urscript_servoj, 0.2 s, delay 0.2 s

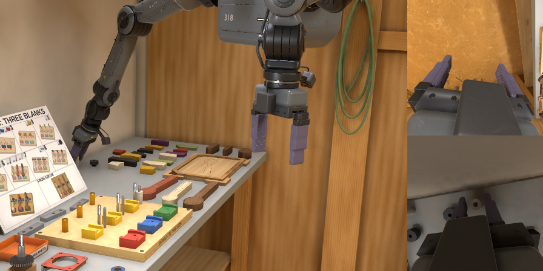R joints 32 72 -119 52 8 -1 155, 203 -796 894, 26 -36 -90, -82 -57 0, 38. L joints -35 111 16 133 -63 -1 142, 317 378 1194, 0 0 -100, 0 -100 0, 94. Torso joints 756. Base. Camera 1069 1159 1456, -58 -78 -22, -81 59 4
servoj([0.5516, 1.2602, -2.0832, 0.9118, 0.1459, -0.0111, 2.6974]) # right
rq_move(152) # right
servoj([-0.6082, 1.9368, 0.2789, 2.3186, -1.1067, -0.0150, 2.4762]) # left
rq_move(0) # left
set_torso([0.756])
set_base([0.000, 0.000, 0.0000])

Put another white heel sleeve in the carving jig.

servoj([0.5537, 1.2619, -2.0828, 0.9163, 0.1441, -0.0136, 2.6953]) # right
rq_move(255) # right
set_base([0.000, 0.000, -0.0002])
